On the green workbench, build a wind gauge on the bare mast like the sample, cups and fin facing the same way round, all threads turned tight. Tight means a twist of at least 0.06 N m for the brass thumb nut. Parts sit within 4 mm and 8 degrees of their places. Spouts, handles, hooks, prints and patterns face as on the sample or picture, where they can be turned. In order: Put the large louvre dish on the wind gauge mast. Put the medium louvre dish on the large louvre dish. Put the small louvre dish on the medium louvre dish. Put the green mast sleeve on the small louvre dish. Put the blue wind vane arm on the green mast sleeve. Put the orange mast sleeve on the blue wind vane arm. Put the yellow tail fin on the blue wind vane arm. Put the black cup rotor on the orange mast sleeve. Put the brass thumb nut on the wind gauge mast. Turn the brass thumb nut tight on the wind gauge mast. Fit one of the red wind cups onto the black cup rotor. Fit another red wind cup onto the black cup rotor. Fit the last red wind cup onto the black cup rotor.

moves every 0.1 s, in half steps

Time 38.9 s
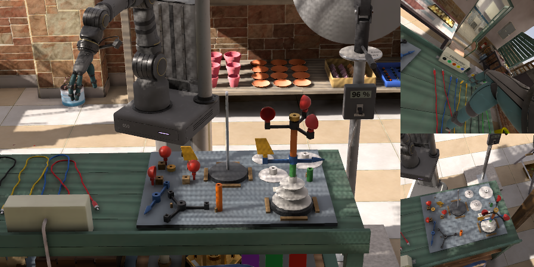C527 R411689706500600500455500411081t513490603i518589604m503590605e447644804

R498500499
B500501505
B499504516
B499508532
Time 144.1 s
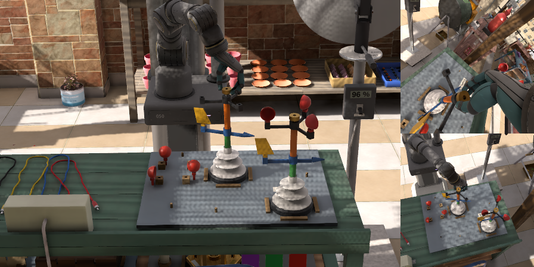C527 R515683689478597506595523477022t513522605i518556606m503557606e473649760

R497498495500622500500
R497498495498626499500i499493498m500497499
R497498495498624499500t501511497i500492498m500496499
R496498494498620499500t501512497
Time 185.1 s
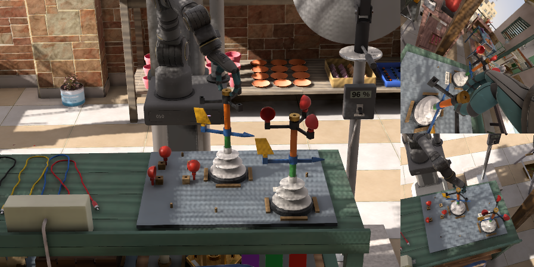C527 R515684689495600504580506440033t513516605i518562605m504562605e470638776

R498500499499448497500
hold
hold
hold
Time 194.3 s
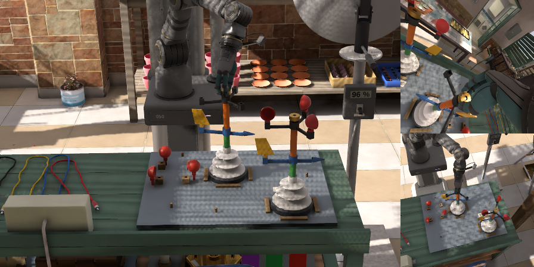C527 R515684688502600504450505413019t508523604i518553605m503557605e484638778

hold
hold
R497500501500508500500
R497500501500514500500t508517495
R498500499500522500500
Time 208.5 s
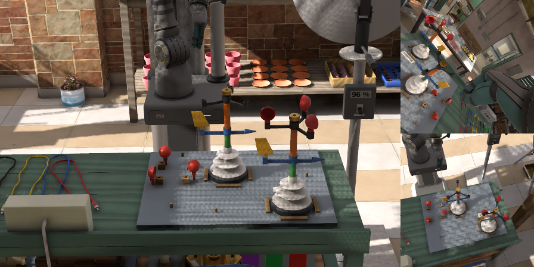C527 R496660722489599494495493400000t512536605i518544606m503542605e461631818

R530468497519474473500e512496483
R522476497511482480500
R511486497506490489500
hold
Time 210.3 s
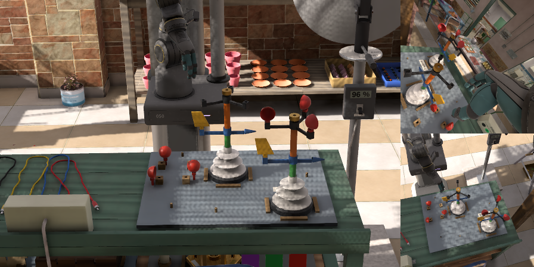C527 R487672693504600501534500406052t512507604i517571606m504572605e474631794

R482576425497448495500
R488582433497444495500
R491586443499440496500
R496588455499438497500
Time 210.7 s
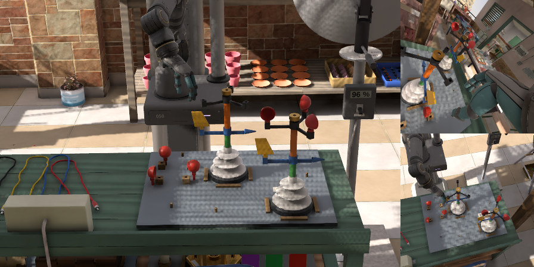C527 R485685682505600502560499420052t512507604i517571606m504572605e477637777

R496588465498438499500
R500590475498438499500
R503590484498438499500
R506596494497438501500
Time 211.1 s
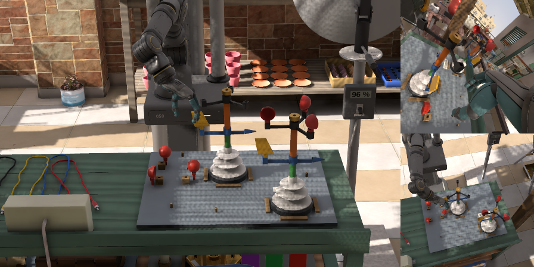C527 R485700677504600503584498446052t512507604i517571606m504572605e474647763

R508600502497438503500
R509608511495438503500
R510614520495442503500e502550461
R510612526495450503500
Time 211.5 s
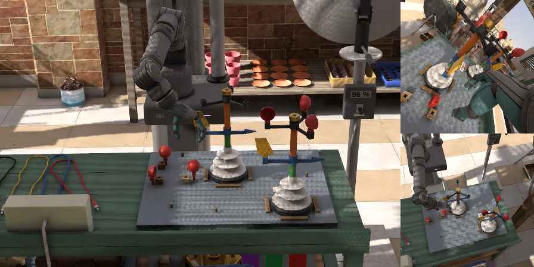C527 R487717678501600502597499478052t512507604i517571606m504572605e473655755

R511600531497460503500
R508578528497470501500
R505556523497480501500
R502532513
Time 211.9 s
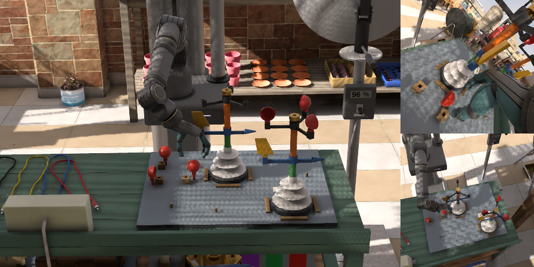C527 R488731682500600500600500497052t512507604i517571606m504572605e474659753

hold
hold
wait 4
R499498502
hold
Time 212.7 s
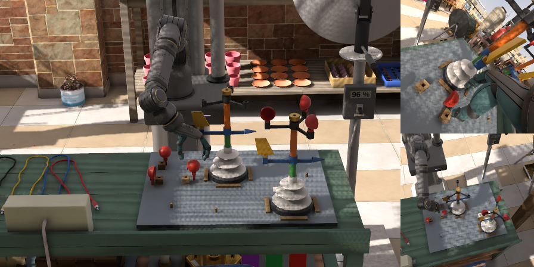C527 R489733683500600500600500499052t512507604i517571606m504572605e474659752

R499498502
hold
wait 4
R498518506500498500500t500505500i500496500m500495500
R498536512
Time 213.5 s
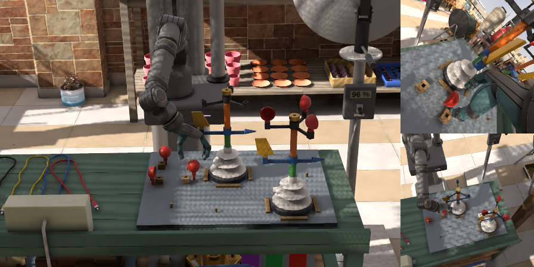C527 R489734683500600500600500499051t512508605i517571606m504571606e474659753

R498546514501496498500t500505500m500495500
R498542514t500505500i500495500m500495500
R499532510m500495500
R498520508t500504500i500495500m500494500
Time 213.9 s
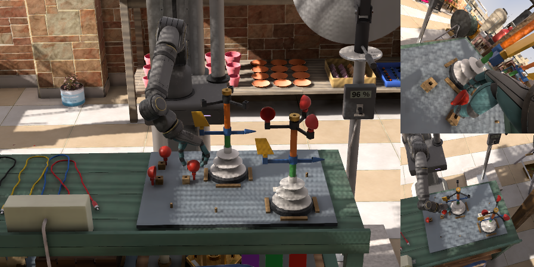C527 R489741685501600500600499501038t512514605i517565606m504564606e474661752

R499512504t500504500i500494500m500494500
Rt500504500i500494500m500494500
Rt501500500i500498500m500499500
Rt500505499i500497499m500499499
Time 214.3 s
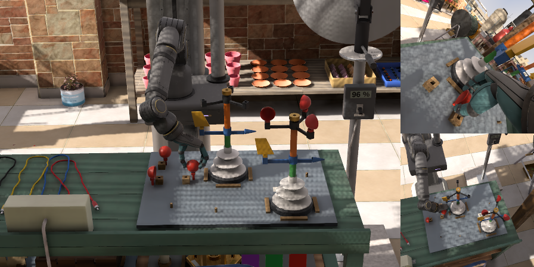C527 R489742686501600500600499501033t513515605i517561606m504559606e474661752

Rt500506499
Rt500508499i500496499m500498499
Rt500506499
hold
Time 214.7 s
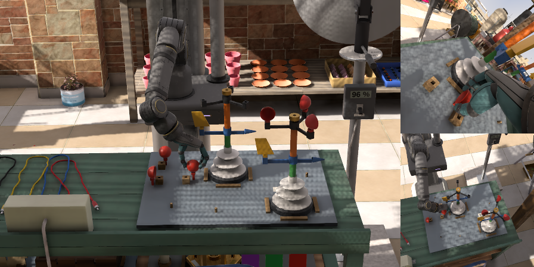C527 R488742686500600500600500501031t513516604i518560605m503560605e474661752

Rt499506499
hold
hold
hold
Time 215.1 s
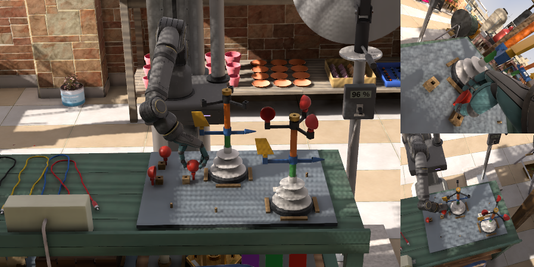C527 R489742686500600500600500501031t513516604i518560605m503560605e474661752

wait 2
R498496499
R498490499
R498480499
R500472500
R501468496
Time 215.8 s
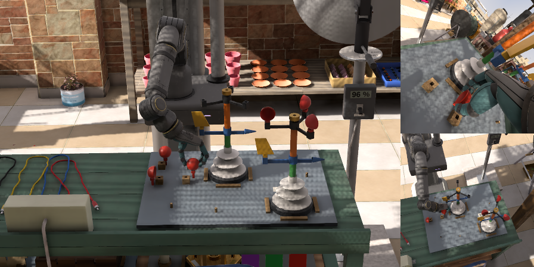C527 R488740686501600500600499501031t513516604i518560605m503560605e473660752

R506464489500504500500
R517452468502512501500
R530436445504522499500
R545420426504536499500
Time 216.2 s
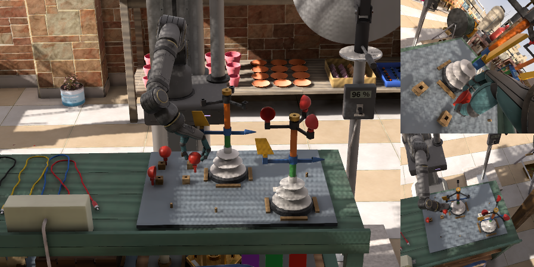C527 R491732682500600501600500496031t513516604i518560605m503560605e474660752

R552408418504550499500
R559396422504558501500
R562388432503562503500
R561378448501558504500
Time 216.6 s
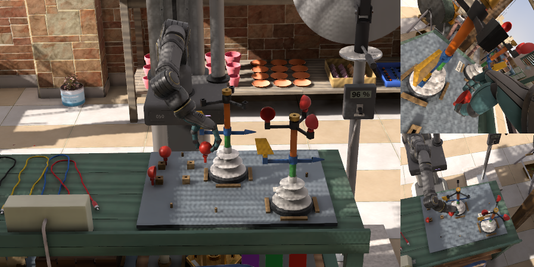C527 R500717669500600504594501467031t512516604i518560605m503560605e477663751

R561372467501552504500
R559368492498544506500
R556368516500536506500
R554372542499528504500
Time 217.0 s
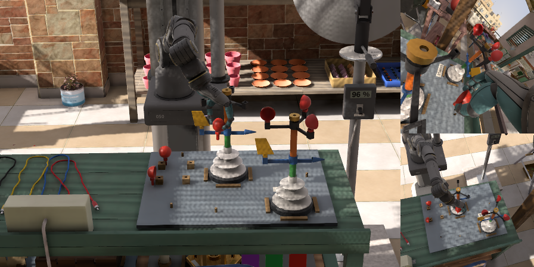C527 R510696666497600504582504444031t512516604i518560605m503560605e482660754

R549380562499520504500e538432565
R551392575499514502500e537428575
R555408577501510503500
R557434558
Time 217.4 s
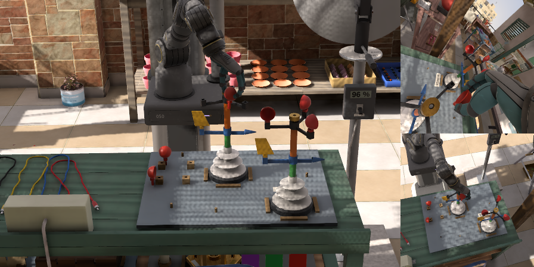C527 R518678677496600504576506436031t512516604i518560605m503560605e488649764

R557460533501504503500
R549488505
R542504488500502500500
R526512485
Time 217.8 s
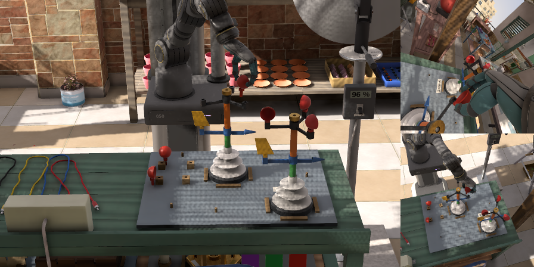C527 R527674680495600505575507434031t512516604i518560605m503560605e491649765

R514512488
hold
hold
hold
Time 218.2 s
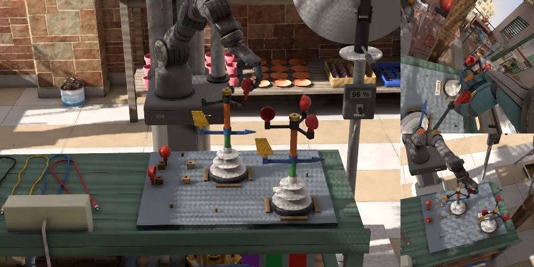C527 R529675679495600504575506434031t512516604i518560605m503560605e492651764

hold
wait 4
R497498495504500499500
R494500492508498501500
R494502492
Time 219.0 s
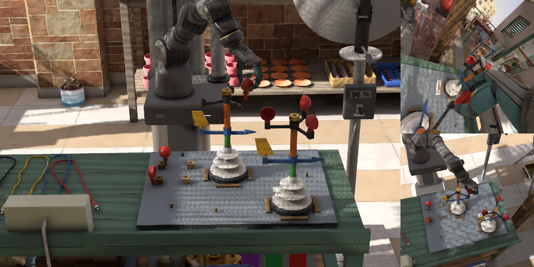C527 R529675678495600507575508434031t512516604i518560605m503560605e491653761

R496504494
R498502499503500499500
R497502501
R498502499
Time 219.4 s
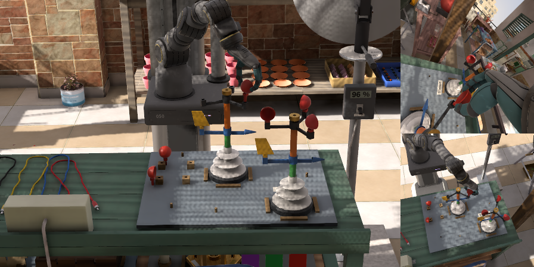C527 R529676678495600509575509435031t512516604i518560605m503560605e491656759

R498502499
R498504499
R497504501
R497506501
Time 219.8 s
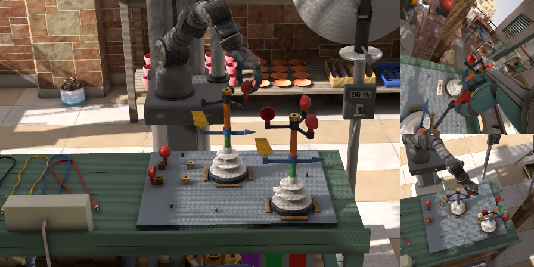C527 R529677678496600509575509435031t512516604i518560605m503560605e491655759

R497508501
R498508499
R498508499
hold
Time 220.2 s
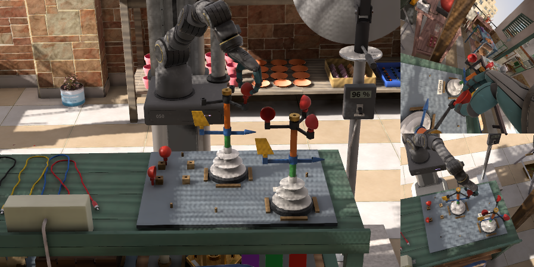C527 R529678677496600509575509435031t512516604i518560605m503560605e491654760

hold
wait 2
R498498499t500503500i500498500m500498500
R498496499t500501500i500499500m500499500
Rt500499500i500501500m500501500
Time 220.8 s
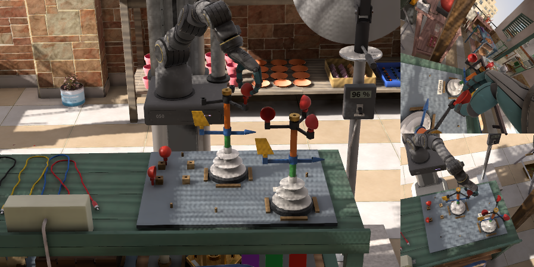C527 R529678677496600508575509435032t512516604i518560605m503560605e491654760

R497496501t500498500i500502500m500502500
R496494501498502499500t500498500i500503500m500503500
R496492501494506500500t500497500i500503500m500503500
R496490501492508499500t500495500i500507500m500507500
